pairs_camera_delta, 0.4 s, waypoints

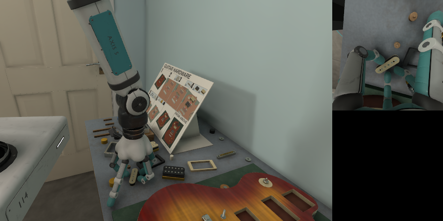R -96 203 590, -4 92 39, 100 7 -4, 31, tips 0 -24 133, 110 -36 131, 14 19 133, -14 19 133, -113 -37 129. Camera 428, 4 -92 -39

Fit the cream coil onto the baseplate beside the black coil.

position x=+0 y=+1 z=+0 rotation rx=+0.0 ry=-1.9 rz=-0.8 grip=-3 thumb thumb_x=+0 thumb_y=+2 thumb_z=+0 index index_x=+2 index_y=-1 index_z=-2 middle middle_x=-1 middle_y=-2 middle_z=+0 ring ring_x=+1 ring_y=-2 ring_z=+0 little little_x=+0 little_y=+0 little_z=+0
